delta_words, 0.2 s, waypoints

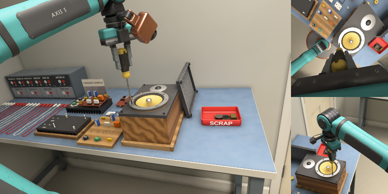R -99 166 647, -1 100 0, 83 1 56, 33. Camera 476, -6 42 91, 99 15 0

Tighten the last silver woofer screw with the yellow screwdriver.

R up 1 ccw 40 close 10
